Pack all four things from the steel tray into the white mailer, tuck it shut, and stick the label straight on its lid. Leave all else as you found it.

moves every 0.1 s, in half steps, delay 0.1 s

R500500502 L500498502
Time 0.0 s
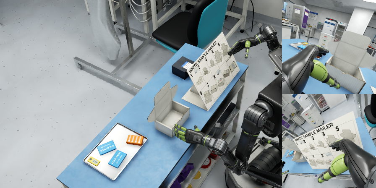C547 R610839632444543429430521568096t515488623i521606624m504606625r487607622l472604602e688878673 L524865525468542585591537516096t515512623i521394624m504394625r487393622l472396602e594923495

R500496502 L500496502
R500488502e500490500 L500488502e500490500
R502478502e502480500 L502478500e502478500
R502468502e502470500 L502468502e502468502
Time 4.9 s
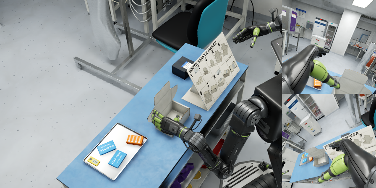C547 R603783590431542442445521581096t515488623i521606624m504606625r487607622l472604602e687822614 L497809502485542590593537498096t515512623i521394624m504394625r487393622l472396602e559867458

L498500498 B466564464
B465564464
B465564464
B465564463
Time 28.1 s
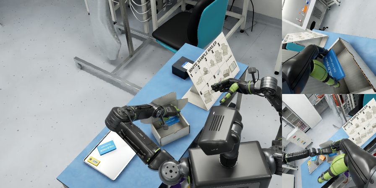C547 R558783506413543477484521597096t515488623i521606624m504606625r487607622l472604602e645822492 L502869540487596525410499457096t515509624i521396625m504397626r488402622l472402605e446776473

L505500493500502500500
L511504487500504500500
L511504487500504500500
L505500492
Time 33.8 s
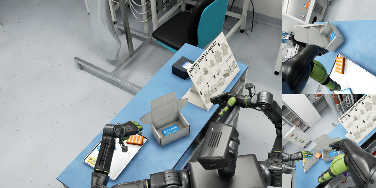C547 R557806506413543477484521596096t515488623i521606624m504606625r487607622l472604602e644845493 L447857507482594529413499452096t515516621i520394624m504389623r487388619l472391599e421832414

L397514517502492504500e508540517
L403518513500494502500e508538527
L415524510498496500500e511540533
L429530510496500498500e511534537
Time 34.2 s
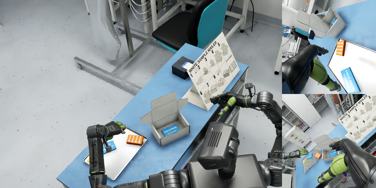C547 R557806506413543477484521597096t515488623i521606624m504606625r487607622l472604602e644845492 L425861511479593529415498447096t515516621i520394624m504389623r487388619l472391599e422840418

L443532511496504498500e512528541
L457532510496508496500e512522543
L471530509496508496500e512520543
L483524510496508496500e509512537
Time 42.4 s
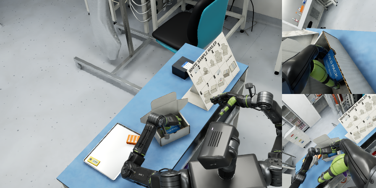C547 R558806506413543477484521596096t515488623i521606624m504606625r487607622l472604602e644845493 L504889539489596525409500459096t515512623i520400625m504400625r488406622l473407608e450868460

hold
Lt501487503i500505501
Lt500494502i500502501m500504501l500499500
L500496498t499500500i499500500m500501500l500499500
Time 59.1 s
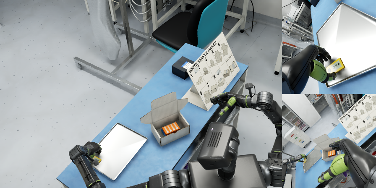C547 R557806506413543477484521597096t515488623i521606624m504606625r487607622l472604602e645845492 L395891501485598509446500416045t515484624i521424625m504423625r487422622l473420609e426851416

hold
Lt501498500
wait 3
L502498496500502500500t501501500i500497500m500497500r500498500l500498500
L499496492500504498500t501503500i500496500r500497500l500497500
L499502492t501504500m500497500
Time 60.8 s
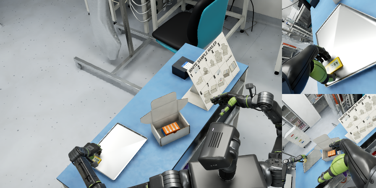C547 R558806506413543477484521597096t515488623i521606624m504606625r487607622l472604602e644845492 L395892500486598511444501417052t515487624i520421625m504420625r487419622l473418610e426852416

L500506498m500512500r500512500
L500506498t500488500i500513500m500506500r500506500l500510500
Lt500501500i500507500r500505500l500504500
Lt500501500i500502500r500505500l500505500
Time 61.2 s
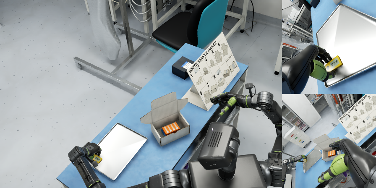C547 R558806506413543477484521597096t515488623i521606624m504606625r487607622l472604602e644845492 L395892501486598511444501417032t515477625i521430626m504430626r487432622l473429610e426852417

Lt500495499i500504499m500503499
Lt501490498i500506498
Lt501487497i500508498m500504499
hold
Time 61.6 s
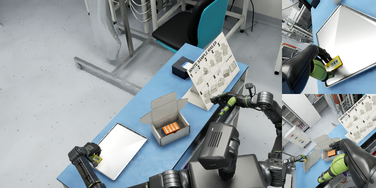C547 R558806506413543477484521597096t515488623i521606624m504606625r487607622l472604602e644845492 L395892501487598511444502417031t515477624i521430626m504431626r487436622l473434610e426852417

L502504496i500508499m500505499r500501500l500502500
L502496496
L502484496
L502454496
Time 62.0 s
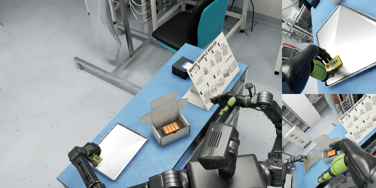C547 R557806506413543477484521597096t515488623i521606624m504606625r487607622l472604602e644845493 L395892501486599511444501417030t515476624i521430626m504431626r487437622l473436610e426852416

L510424497500502502500
L539420490500512502500
L571434482500522500500i499509497m500502499
L592450476500528500500
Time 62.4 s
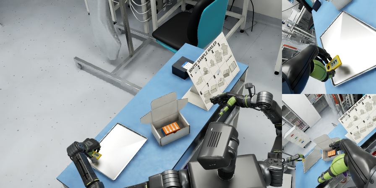C547 R557806506413543477484521596096t515488623i521606624m504606625r487607622l472604602e645845492 L398880500486598511441500419029t515475624i522430626m504433625r487437622l473436610e425848415

L604460473500532500500
L608466472498532498500
L608466474498532498500e505508490
L610466478500532498500e501502494
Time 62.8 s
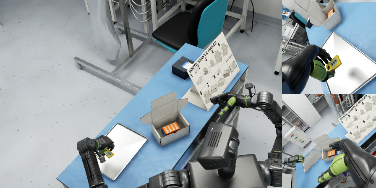C547 R557806506413543476484521596096t515488623i521606624m504606625r487607622l472604602e645845492 L419870495488598513425500434029t515476624i521431625m504433625r487437622l473436610e426852411

L611470486500530498500
L611478506500526498500
L607484527500520500500
L590492538
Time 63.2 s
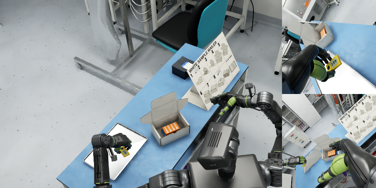C547 R557806506413543477484521597096t515488623i521606624m504606625r487607622l472604602e645845492 L442865493491598516412500452029t515476624i521431625m504433625r487438622l473436610e426851412

L570498542500504498500e478428522
L560502543502504498500
L549502536502502498500e486426525
L535500529e496476526
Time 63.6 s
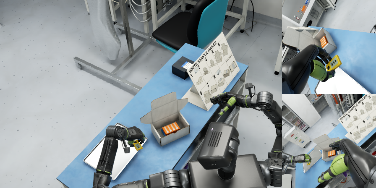C547 R557806506413543477484521596096t515488623i521606624m504606625r487607622l472604602e644845493 L458864501492599515410499457029t515476624i521431625m504433625r487438622l473436610e421835417

L528500526502498498500
L530500523
L530500521e514550541
L530500521
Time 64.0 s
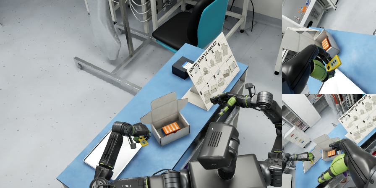C547 R557806506413543477484521597096t515488623i521606624m504606625r487607622l472604602e644845492 L465865507493599515410500457029t515476624i521431625m504433625r487438622l473436610e422836424

L541502531
L565504550502502500500
L584504565
L593504570
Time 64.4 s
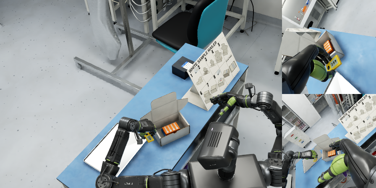C547 R557806506413543477484521597096t515488623i521606624m504606625r487607622l472604602e644845492 L474866515493598516410501457029t515476624i521431625m504433625r487438622l473436610e427847437

L593504572
L591504570500502500500
R502498496 L582504563
L565504548
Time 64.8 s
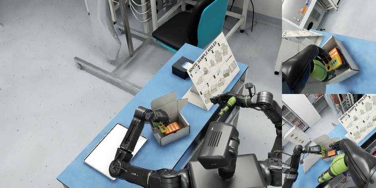C547 R557806506413543477484521596096t515488623i521606624m504606625r487607622l472604602e644845493 L491868529493598516409500458029t515476624i521431625m504433625r487438622l473436610e440854460

L543502532
L519500514
hold
hold
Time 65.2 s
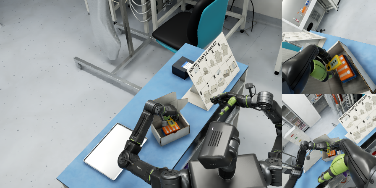C547 R558806506413543477484521596096t515488623i521606624m504606625r487607622l472604602e644845492 L504868539493599516409500458029t515476624i521431625m504433625r487438622l473436610e448854469

hold
hold
hold
L500498498
hold
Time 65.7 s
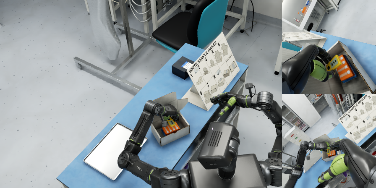C547 R558806506413543477484521597096t515488623i521606624m504606625r487607622l472604602e644845492 L504869539493598516409501458029t515476624i521431625m504433625r487438622l473436610e448855468

hold
L500530498
L502560498500502500500
L502562498
L500542498
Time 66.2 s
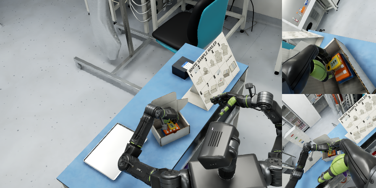C547 R558806506413543477484521596096t515488623i521606624m504606625r487607622l472604602e644845492 L504877539493599516409501459029t515476624i521431625m504433625r487438622l473436610e448857466

L500522498
Lt500490498i500506499m501504499r500501500
Lt501491499
Lt501491498i500506499l500501500
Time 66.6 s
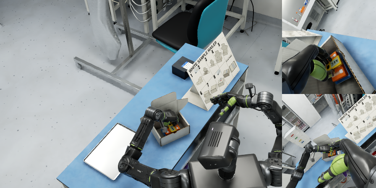C547 R558806506413543477484521597096t515488623i521606624m504606625r487607622l472604602e644845492 L504881539494598517409501459023t515473623i521434625m504436624r487438622l473436610e448860464

Lt501494499i500505499
L502500498t500498499i500502499
L502496498t500502500i500499500m500498500r500498500l500498500
L502492498t500503500i500497500m500496500r500496500l500496500
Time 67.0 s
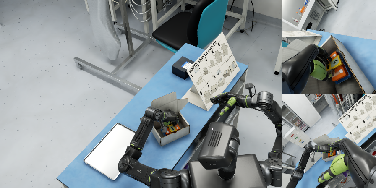C547 R558806506413543477484521596096t515488623i521606624m504606625r487607622l472604602e644845492 L504881539494598516409501459023t514473624i521433625m505436624r487438622l473437610e448860464

L502486498t500506500i500494500m500494500r500494500l500494500
Lt500510501i500490501m500488501r500484500l500487500
Li500491501l500487500
Lt501506500r500491500l500490499
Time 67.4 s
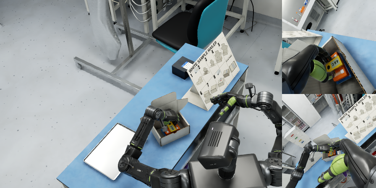C547 R558806506413543477484521596096t515488623i521606624m504606625r487607622l472604602e644845492 L504879539494598516409501459040t514481624i521425625m504426625r487426622l472426610e448859465

Lm500497500
hold
R502496498 L500494498
R502486498e500488500 L500484498e502488502
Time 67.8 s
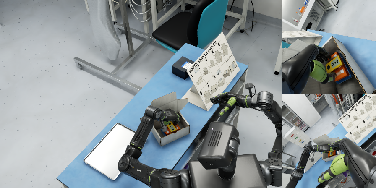C547 R558806506413543477484521596096t515488623i521606624m504606625r487607622l472604602e644845492 L504879539494598516409501459048t515484624i521422626m504422625r487421622l472419609e448859465

R500470498e500472500 L500468498e502470502
R500454498e498458500 L502454500e502456502
R502444498e498448502 L502446498e500450504
R502446496e498448504 L500446498e500452504
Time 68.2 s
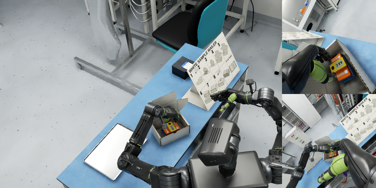C547 R558798506413543477484521597096t515488623i521606624m504606625r487607622l472604602e644839493 L504872539493598516409501459048t515484624i521422626m504421625r487421622l472419609e448853465

R500452496e498454502 L500450498e500456504
R500458498e500460500 L500456498e502460502
R502458498e500462498 L500458498e502460502
R502460498e500462498 L502460498e502460502
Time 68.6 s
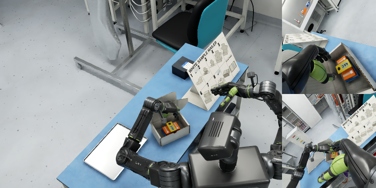C547 R557789506413543477484521597096t515488623i521606624m504606625r487607622l472604602e644829493 L504862539493598516409501459048t515484624i521422626m504421625r487421622l472419609e448844466

R500468496e502468496 L502468498e502462500
R500482498e503482494 L502480498e502474498
R502494498e502496496 L500494498
hold
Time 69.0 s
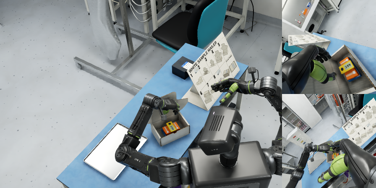C547 R557783506413543477484521596096t515488623i521606624m504606625r487607622l472604602e645822492 L504856539493598516409501459048t515484624i521422626m504421625r487421622l472419609e448836465

hold
hold
hold
Rm500497500
Ri498500500m500480498r500487501l500497502
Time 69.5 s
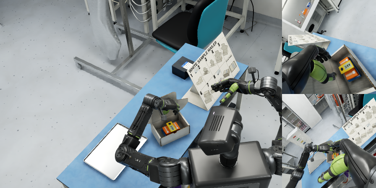C547 R558783506413543477484521596096t515488623i521606624m504606625r487607622l472604602e645822492 L504856539494598516409501459048t515484624i521422626m504421625r487421622l472419609e448836465

Ri496500500m500453483r500460494l502476507
Ri495500500m502446459r502440468l506444494
Rm503463455r503451451l507441464
Ri498500500m502487469r502478455l504465454
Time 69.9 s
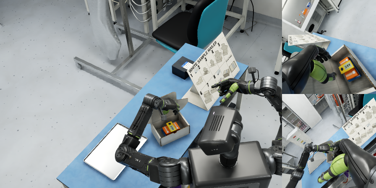C547 R558783506413543477484521596075t515488623i516605624m505550595r488550601l476558604e645822492 L504856539494598516409501459048t515484624i521422626m504421625r487421622l472419609e448836465

Rr501496477l501493469
Rl500501487
Rr500500498 Lt500497500i500503499m500502500r500503500l500504500
L501490484497490492500t500495500m500501500r500504500
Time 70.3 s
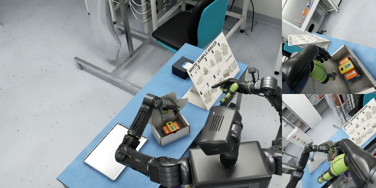C547 R558783506413543477484521596072t515488623i515605624m506544574r490540567l478539561e645822492 L504856539494598516409501459048t515484624i521422626m504421625r487421622l472419609e448836465

Rr500501499 L501478466492478481500t500499500i500501500r500502500
L499468446489466471500t500495500i500503500m500501500r500502500
L498462430485456461500t500500501i500500501
L497460422482450455500t500495500i500503500
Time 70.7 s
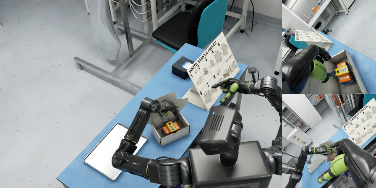C547 R558783506413543476484521596072t515488623i515606624m506544574r490540566l479539560e645822492 L504851531507599510419512442040t515480624i521425625m504423625r487425622l472423609e444838459

L497460424482450453500t500501500i500501500m500502500
L492470432482450453500
L485482445482450455500
L471502462482450455500i500499500e483510401
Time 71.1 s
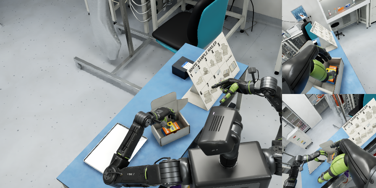C547 R558783506413543476484521597072t515488623i515606624m506544574r490540566l479539560e645822492 L504845517534594506449524418039t515480624i521426625m504425625r487425622l472423609e435839440

L458522482482450455500e499522404
L444542503482450455500e514534412
L433558518482450455500e530546427
L426570527482450455500
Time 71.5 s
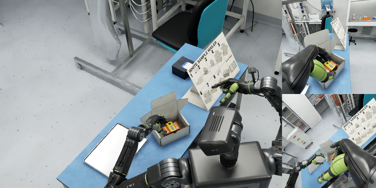C547 R558783506413543477484521597072t515488623i515606624m506544574r490540566l479539560e645822492 L495849513563576515497521402040t515480624i521425625m504425625r487425622l472423609e434843419

L424572529482450455500
L434564524485456461500
L449552519489466471500
L471530511492480483500
